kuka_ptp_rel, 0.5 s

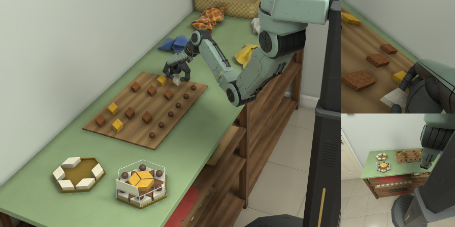R joints 41 30 82 22 -81 -34, 633 -356 824, 0 0 -100, 100 -6 0, 18, tips 23 30 128, 23 81 130, 8 52 79, -13 49 71. Torso joints 582. Base. Camera -228 1336 1996, 39 -72 -58, -90 -42 -8

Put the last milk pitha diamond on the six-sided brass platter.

PTP_REL {A1 -8.17, A2 -3.36, A3 9.01, A4 0.51, A5 -5.59, A6 0.82}
GRIP(13.4)
SET_middle({middle_x 0.0, middle_y 1.2, middle_z -2.7})
SET_ring({ring_x 0.0, ring_y 2.3, ring_z -3.3})
